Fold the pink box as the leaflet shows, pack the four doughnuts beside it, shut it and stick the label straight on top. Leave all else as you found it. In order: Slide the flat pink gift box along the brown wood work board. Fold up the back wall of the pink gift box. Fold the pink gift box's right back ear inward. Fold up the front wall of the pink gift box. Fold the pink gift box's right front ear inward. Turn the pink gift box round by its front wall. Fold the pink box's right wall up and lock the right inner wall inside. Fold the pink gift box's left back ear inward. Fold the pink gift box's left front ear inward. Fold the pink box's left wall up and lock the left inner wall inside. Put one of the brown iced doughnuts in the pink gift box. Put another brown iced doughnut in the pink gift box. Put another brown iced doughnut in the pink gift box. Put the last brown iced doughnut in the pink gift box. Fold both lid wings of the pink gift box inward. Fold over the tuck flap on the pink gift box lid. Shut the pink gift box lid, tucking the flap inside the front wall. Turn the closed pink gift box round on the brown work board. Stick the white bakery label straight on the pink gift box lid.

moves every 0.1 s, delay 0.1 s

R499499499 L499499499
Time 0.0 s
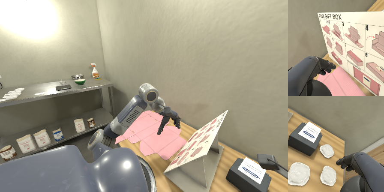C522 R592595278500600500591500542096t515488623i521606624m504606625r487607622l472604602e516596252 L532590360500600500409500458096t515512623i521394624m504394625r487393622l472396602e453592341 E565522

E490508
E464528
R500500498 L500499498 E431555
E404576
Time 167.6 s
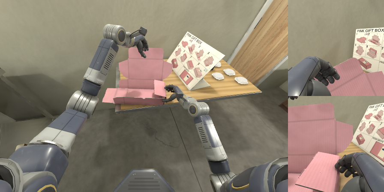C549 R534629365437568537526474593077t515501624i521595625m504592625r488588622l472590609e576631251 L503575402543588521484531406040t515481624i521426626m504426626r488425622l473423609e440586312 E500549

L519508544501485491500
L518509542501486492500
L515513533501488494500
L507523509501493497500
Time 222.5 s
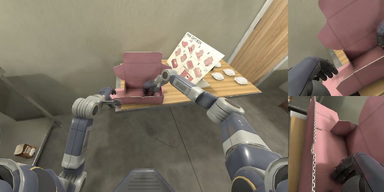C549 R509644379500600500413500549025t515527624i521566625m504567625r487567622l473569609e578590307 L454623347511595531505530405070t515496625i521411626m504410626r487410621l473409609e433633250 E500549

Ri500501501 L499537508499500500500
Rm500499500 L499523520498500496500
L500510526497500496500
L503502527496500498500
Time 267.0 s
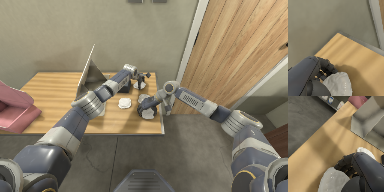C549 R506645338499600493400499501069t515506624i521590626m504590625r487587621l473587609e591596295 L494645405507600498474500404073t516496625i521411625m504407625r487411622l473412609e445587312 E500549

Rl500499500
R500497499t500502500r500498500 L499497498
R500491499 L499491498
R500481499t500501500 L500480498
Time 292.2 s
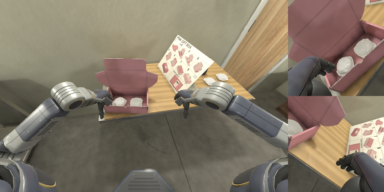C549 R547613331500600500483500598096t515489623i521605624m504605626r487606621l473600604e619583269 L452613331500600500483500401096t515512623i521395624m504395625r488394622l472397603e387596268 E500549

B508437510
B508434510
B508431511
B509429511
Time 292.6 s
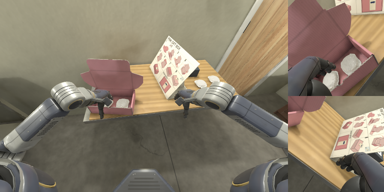C549 R547613331500600500483500598096t515489623i521605624m504605626r487606621l473600604e619583269 L452613331500600500483500401096t515512623i521395624m504395625r488394622l472397603e387596268 E500549

B509428511
B509428511
B509428511
B509428511
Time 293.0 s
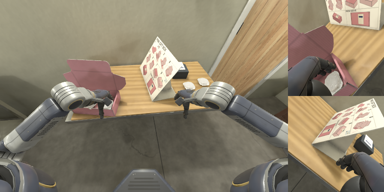C549 R547613331500600500483500598096t515489623i521605624m504605626r487606621l473600604e619583268 L452613330500600500483500401096t515512623i521395624m504395625r488394622l472397603e386596268 E500549

B509428511
B509429511
B508432511
B508434510
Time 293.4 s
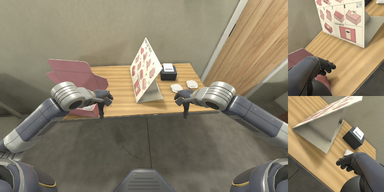C549 R547613331500600500483500598096t515489623i521605624m504605626r487606621l473600604e619583269 L452613330500600500483500401096t515512623i521395624m504395625r488394622l472397603e386596268 E500549

B508437510
B507440509
B507444509
B506448508
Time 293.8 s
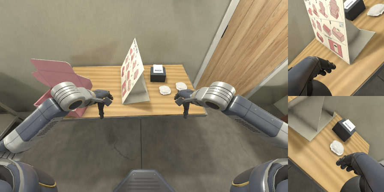C549 R547613331500600500483500598096t515489623i521605624m504605626r487606621l473600604e619583268 L452613330500600500483500401096t515512623i521395624m504395625r488394622l472397603e386596268 E500549

B506453507
B505458506
B505463506
B504468505
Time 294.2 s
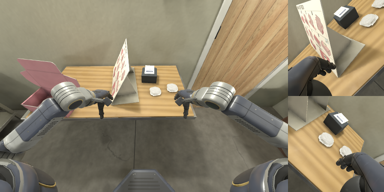C549 R547613331500600500483500598096t515489623i521605624m504605626r487606621l473600604e618583268 L452613330500600500483500401096t515512623i521395624m504395625r488394622l472397603e386596268 E500549

B503474504
B502480503
B501486502
B501492501
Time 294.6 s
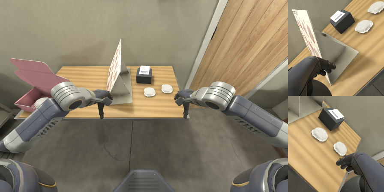C549 R547614331500600500483500598096t515489623i521605624m504605626r487606621l473600604e618583268 L452613330500600500483500401096t515512623i521395624m504395625r488394622l472397603e386596268 E500549

hold
hold
hold
hold
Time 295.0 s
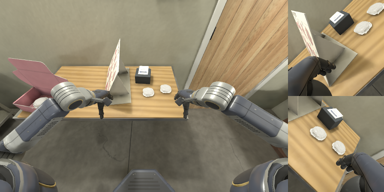C549 R547613331500600500483500598096t515489623i521605624m504605626r487606621l473600604e619583268 L452613330500600500483500401096t515512623i521395624m504395625r488394622l472397603e386596268 E500549

L501499499
hold
hold
hold
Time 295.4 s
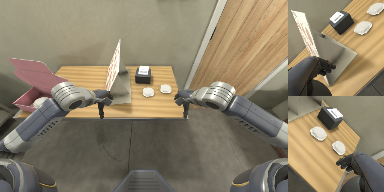C549 R547613331500600500483500598096t515489623i521605624m504605626r487606621l473600604e619583268 L452613330500600500483500401096t515512623i521395624m504395625r488394622l472397603e387596268 E500549

hold
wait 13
L511500508500503500500
L524500518500505499500
L535500526500506499500
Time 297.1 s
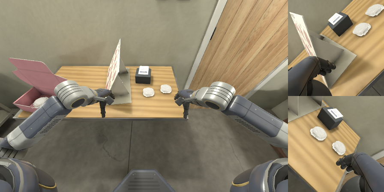C549 R547613331500600500483500598096t515489623i521605624m504605626r487606621l473600604e619583269 L455613333500600500480500402096t515512623i521395624m504395625r488394622l472397603e388596270 E500549

L541500531500506499500
L544500534500506499500e527489544
L544501535500505498500e529488540
L542501536500505498500e531489535
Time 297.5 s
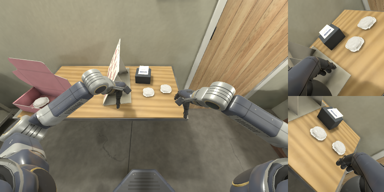C549 R547613331500600500483500598096t515489623i521605624m504605626r487606621l473600604e619583268 L473614347501600499471499404096t515512623i521395624m504395625r488394622l472397603e397592288 E500549

L540501537500506498500e533490531
L539502539500506499500e534490528
L538503540501506499500e536490526
L538502541501506498500e537489523
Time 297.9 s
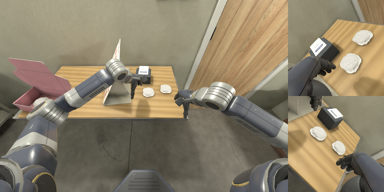C549 R547614331500600500483500598096t515489623i521605624m504605626r487606621l473600604e619583268 L491615364503600497463499407096t515512623i521395624m504395625r488394622l472397603e412587302 E500549

L537503541500506498500
L534509539500505498500
L531517535501505498500
L518523522501506498500
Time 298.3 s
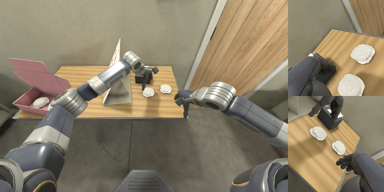C549 R547613330500600500483500598096t515489623i521605624m504605626r487606621l473600604e619583268 L507618381505600496455499411096t515512623i521395624m504395625r488394622l472397603e429582311 E500549

L505524508501505499500
L498516500501503499500
L497505499
hold
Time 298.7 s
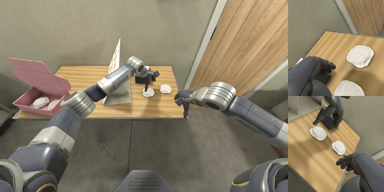C549 R547613330500600500483500598096t515489623i521605624m504605626r487606621l473600604e619583268 L510626385506600496450500414096t515512623i521395624m504395625r488394622l472397603e436585312 E500549

hold
hold
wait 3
L501519500
L503538501t500497501i500504501m500503500r500503500l500502501e507513496
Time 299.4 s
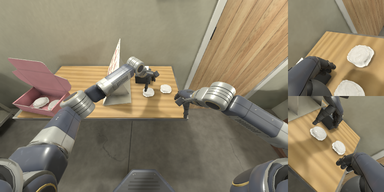C549 R547613330500600500483500598096t515489623i521605624m504605626r487606621l473600604e619583268 L510626385506600497450500414096t515512623i521395624m504395625r488394622l472397603e436585312 E500549

L502540500i500502501m500502501e507513496
L500529499t500495502i500502501m500503501e505510496
L499520498t500499500i500502500
L499512499i500501500
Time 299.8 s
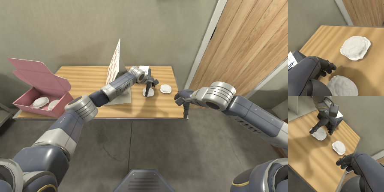C549 R547613330500600500483500598096t515489623i521605624m504605626r487606621l473600604e619583268 L511642385506600496450500414096t515508624i521397625m504397626r488397622l473400605e438591310 E500549

L499506499
Li500495498m500500499
hold
Lt500496500i500498499m500503500r500503500l500504502
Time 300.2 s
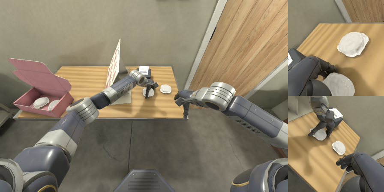C549 R547614331500600500483500598096t515489623i521605624m504605626r487606621l473600604e619583268 L511645386506600497450500414093t515508624i521402627m504399626r488397622l473401605e439592309 E500549

Lt500488500i500506499m499512500r500511500l500505502
hold
Lt500495500i500506498m500505500r500503499l500503501
Lt499497500i500500499m500504500r500504500l500503501
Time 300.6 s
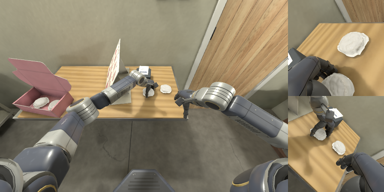C549 R547614331500600500483500598096t515489623i521605624m504605626r487606621l473600604e619583268 L511645386506600497450500414077t516499624i521408626m504406625r488407622l473406607e439592309 E500549

Lt499497500m500501500r500505500l500505502
Lt500493500i500500501m500502500r500506500
Li500501500
hold
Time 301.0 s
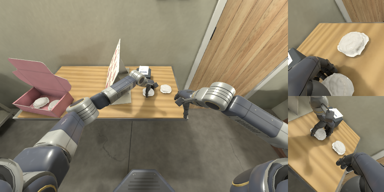C549 R547614330500600500483500598096t515489623i521605624m504605626r487606621l473600604e619583268 L511645386506600497450500414074t515496624i521408626m504407625r488411622l473410609e439592309 E500549

Lt500496500i500501500m500503500r500502500l500501500
Lt500496500i500502500m500504500r500503500l500502500
hold
Lt499498500i500501500r500503500
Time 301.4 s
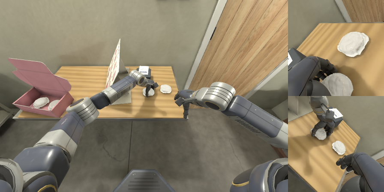C549 R547614330500600500483500598096t515489623i521605624m504605626r487606621l473600604e619583268 L511645386506600497450500414069t516493624i521410626m504408625r488412622l473412609e439592309 E500549

Lr500503500l499501500
R498500508 L499495499
R497500521500499501500 L499488499
R495501535500498501500 L500475500t500499500
